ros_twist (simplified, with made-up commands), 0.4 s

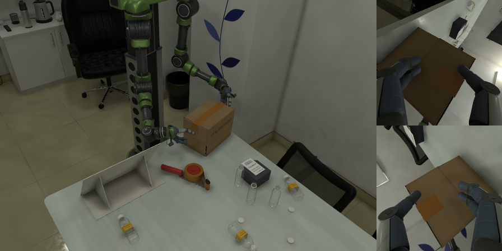R 492 -287 904, 59 69 -42, -53 -7 -85, 72, tips 0 -45 146, 12 44 147, -12 44 147. L 506 103 905, 54 -72 -43, 53 -11 84, 73, tips 0 45 146, 12 -44 147, -12 -45 147. Base. Camera 1338 -1448 2131, -46 63 -62, 79 61 2

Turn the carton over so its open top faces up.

right_twist: {linear: {x: 0.003, y: 0.058, z: 0.001}, angular: {x: 0.00, y: 0.00, z: 0.00}}
right_gripper: {position: 0.072}
right_thumb: {thumb_x: 0.000, thumb_y: 0.000, thumb_z: 0.000}
right_index: {index_x: 0.000, index_y: 0.000, index_z: 0.000}
right_middle: {middle_x: 0.000, middle_y: 0.000, middle_z: 0.000}
left_twist: {linear: {x: -0.001, y: -0.053, z: -0.002}, angular: {x: 0.00, y: 0.00, z: 0.00}}
left_gripper: {position: 0.073}
left_thumb: {thumb_x: 0.000, thumb_y: 0.000, thumb_z: 0.000}
left_index: {index_x: 0.000, index_y: 0.000, index_z: 0.000}
left_middle: {middle_x: 0.000, middle_y: 0.000, middle_z: 0.000}
cmd_vel: {linear: {x: 0.000, y: 0.000}, angular: {z: 0.000}}
